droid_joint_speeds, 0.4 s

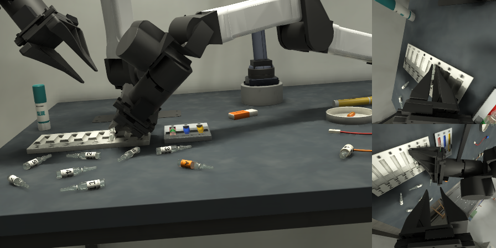R joints -36 5 103 82 53 -35, 288 -362 135, 24 57 -78, 0 81 59, 28. L joints 64 77 22 44 60 77, 228 -331 23, -22 -69 -69, -13 72 -68, 7. Camera 1046 -216 218, -97 3 -24, 4 100 -7

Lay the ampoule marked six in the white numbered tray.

[0.00, 0.00, 0.00, 0.00, 0.00, 0.00, 0.63, -0.03, -0.03, 0.15, -0.17, -0.13, -0.01, 0.93]
